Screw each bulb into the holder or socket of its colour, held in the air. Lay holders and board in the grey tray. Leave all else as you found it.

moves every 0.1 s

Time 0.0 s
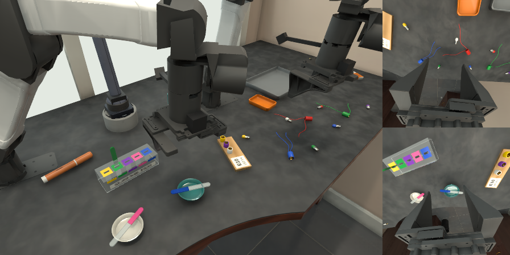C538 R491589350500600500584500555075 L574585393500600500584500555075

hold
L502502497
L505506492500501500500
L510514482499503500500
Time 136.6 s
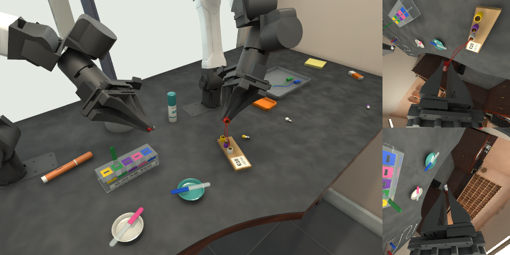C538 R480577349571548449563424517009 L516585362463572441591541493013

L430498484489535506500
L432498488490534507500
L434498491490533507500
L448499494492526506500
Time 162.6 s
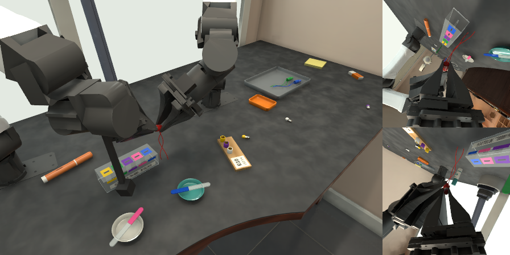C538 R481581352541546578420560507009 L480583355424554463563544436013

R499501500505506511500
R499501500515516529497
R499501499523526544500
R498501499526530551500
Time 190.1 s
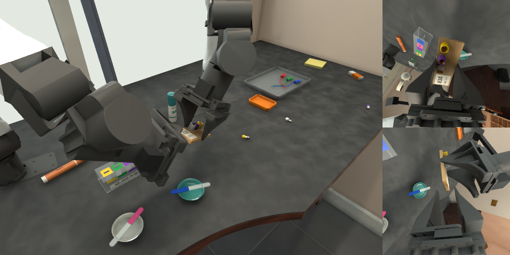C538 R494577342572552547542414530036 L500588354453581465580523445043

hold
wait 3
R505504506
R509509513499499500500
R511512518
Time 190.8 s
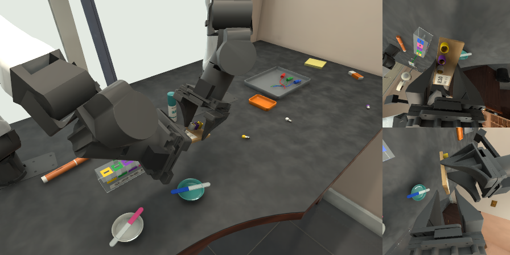C538 R496579345571552547541415531036 L500588354453581465580523445043

R511512519500499500500
R509510515
R506507510
R503504506
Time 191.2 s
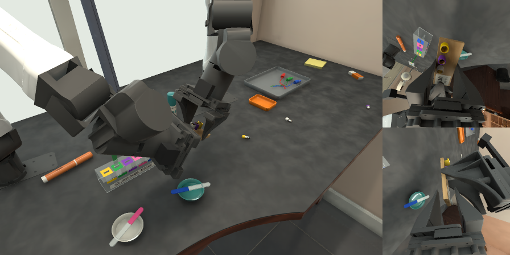C538 R499582350571552548541414531036 L500588354453581465580523445043

hold
hold
R500501500500500500464
hold
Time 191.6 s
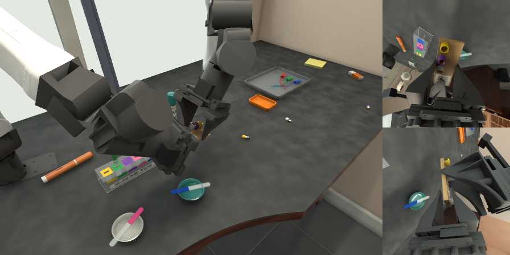C538 R499582350571552548541414531012 L500588354453581465580523445043

hold
hold
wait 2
L499499500500501500517
hold
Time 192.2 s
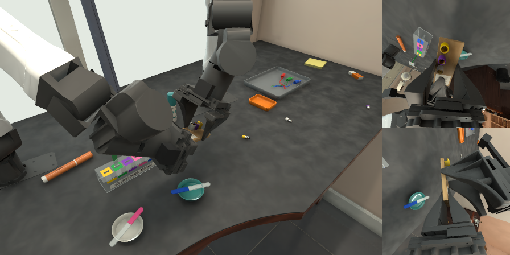C538 R499582350571551548541414531008 L500588354453581465580523445056

hold
hold
L502497501
L505490504
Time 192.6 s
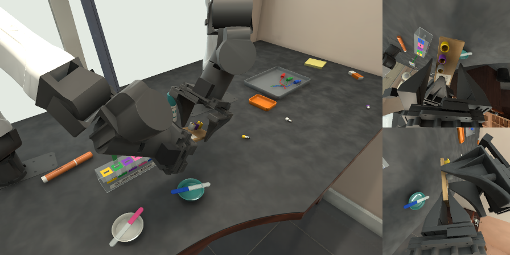C538 R499582350571551548541414531008 L500587355452581465580523445060

L512483510502496500500
L523478517506488500500
L531483521510478499500
L533495521515469499500
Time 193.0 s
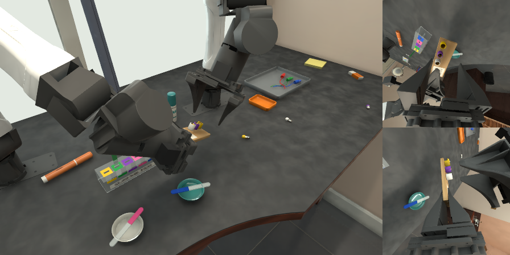C538 R499582350571551548541414531008 L509581361460584465589527463060

L532508520517463499500
L530516519517460499500
L528520519516459499464
L526521519516458499500
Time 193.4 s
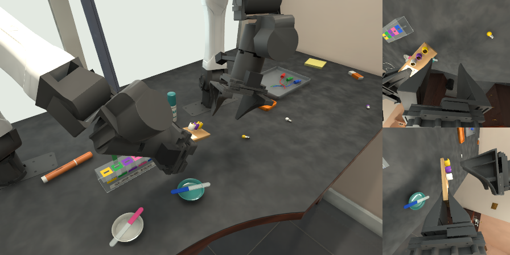C538 R499582350571551548541414531008 L520587368479592468594528518049

L526521518515458498500
L526521519514458498500
L525521519513459497500
L524522519513458497500
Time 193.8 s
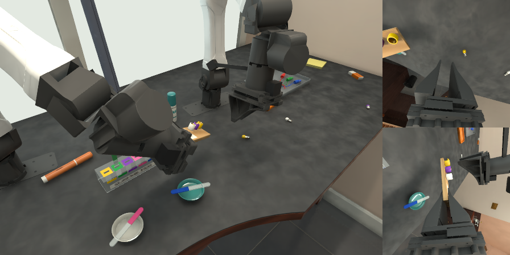C538 R499582350571552548541414531008 L530595375496598480571517568024

L524526519512459496500
L522532519510462496500
L517533515507471497500
L509529508504483498500
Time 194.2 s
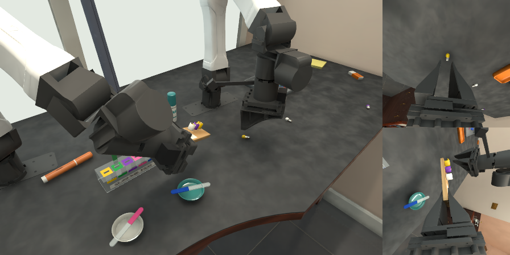C538 R499582350571552548541414531008 L537606381507599492535505594024

L503521503
hold
L500504501
hold
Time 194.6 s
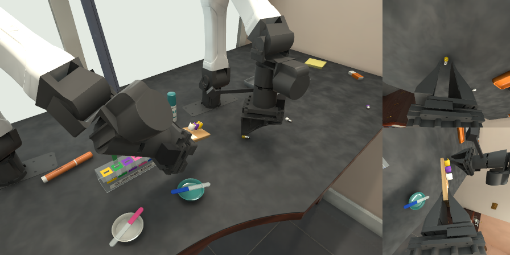C538 R499582350571552548541414531008 L537610382508599493532504595024

hold
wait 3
L501504499500499500500
L501508499
L501510499
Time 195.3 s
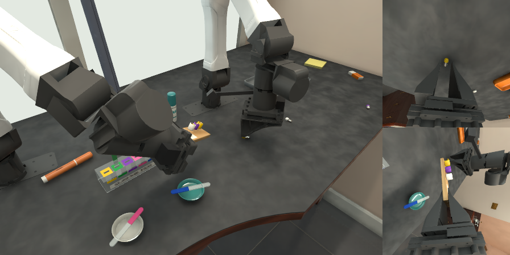C538 R499582350571552548541414531008 L537612382508599493532504595024

L501511500
L500510500
L500507500
L500504500
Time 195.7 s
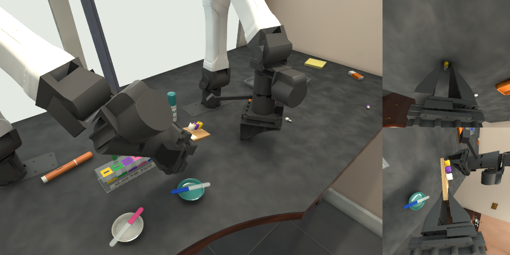C538 R499582350571552548541414531008 L537615382508599493532504595024

hold
L501501500500499500483
hold
hold
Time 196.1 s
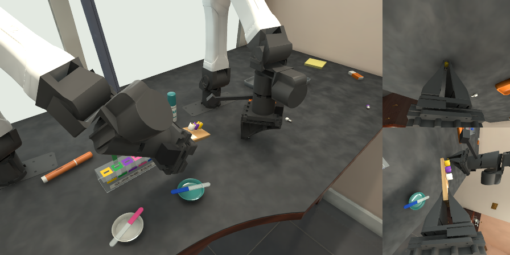C538 R499582350571552548541414531008 L537615382508599494531504595009

L500501499
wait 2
R495500495502501505500 L500492499
R488500490504502512500 L500481499500501499500
R478498484507504520500 L497466496501509498500
R470496480510505526500 L493457494503519496500
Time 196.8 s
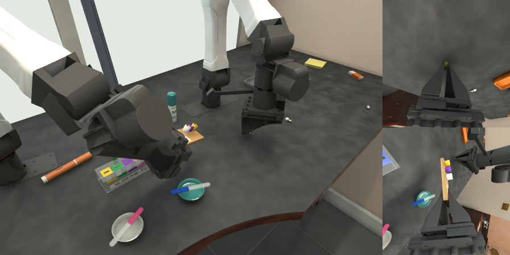C538 R495582347565559548553420526008 L537609381509599494535503594009

R464493478513506529500 L488459491504531493500
R463490479515506529500 L485468489506540491500
R469489483514505524500 L483477488507545490500
R477491488512504517500 L482483487507546489500
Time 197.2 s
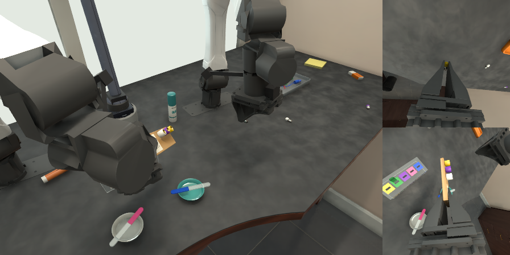C538 R482580339545570555580441510008 L532596377516599494573492568009

R487494493507502509500 L481486487507546489500
L481487486507546488500
L481488486507545488500
L481488485507546488500
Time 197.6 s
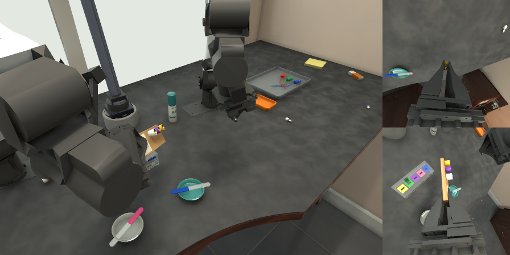C538 R478579337540571558585448505008 L525591372526596490596476515009

L480488484507546487500
L479487483506545487500
L477486483506544486500
L476486483506545485500
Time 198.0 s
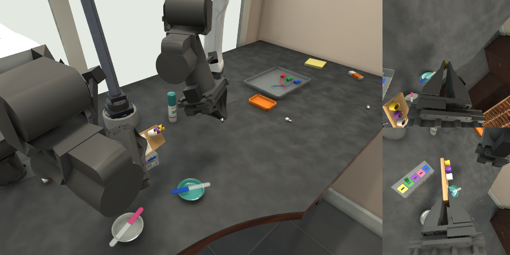C538 R478579337540571558585448505008 L516586365533592480582462458009

L476486484506544484500
L475486484505544484500
L471486484505544483500
L468488485504543483500
